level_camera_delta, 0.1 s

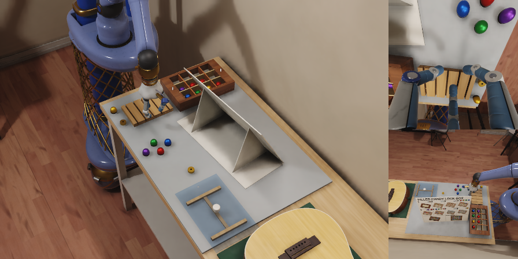R -165 1350 1355, 0 100 1, -99 0 -14, 44, tips 0 -30 147, 26 15 146, -26 15 147. Base. Camera 1441, 0 73 68, 100 0 0

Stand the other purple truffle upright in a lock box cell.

R493508450499501500501t500500500i500500500m500500500 B500500500
